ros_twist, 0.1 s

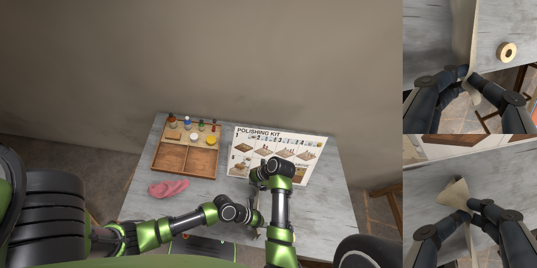R 380 -224 122, -3 -27 -96, -9 -96 27, 0, tips 0 -6 145, 12 4 147, -12 4 146. L 213 -208 121, -4 -41 -91, -8 -91 41, 0, tips 0 5 145, 12 -6 147, -12 -4 146. Base. Camera 99 10 977, 52 8 -85, 16 -99 0

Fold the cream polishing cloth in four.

right_twist: {linear: {x: 0.017, y: 0.123, z: -0.104}, angular: {x: -0.19, y: 0.03, z: -0.02}}
right_gripper: {position: 0.000}
right_thumb: {thumb_x: 0.000, thumb_y: 0.000, thumb_z: 0.000}
right_index: {index_x: 0.000, index_y: 0.000, index_z: 0.000}
right_middle: {middle_x: 0.000, middle_y: 0.000, middle_z: 0.000}
left_twist: {linear: {x: 0.005, y: 0.124, z: -0.097}, angular: {x: -0.05, y: -0.01, z: 0.01}}
left_gripper: {position: 0.000}
left_thumb: {thumb_x: 0.000, thumb_y: 0.000, thumb_z: 0.000}
left_index: {index_x: 0.000, index_y: 0.000, index_z: 0.000}
left_middle: {middle_x: 0.000, middle_y: 0.000, middle_z: 0.000}
cmd_vel: {linear: {x: 0.000, y: 0.000}, angular: {z: 0.00}}
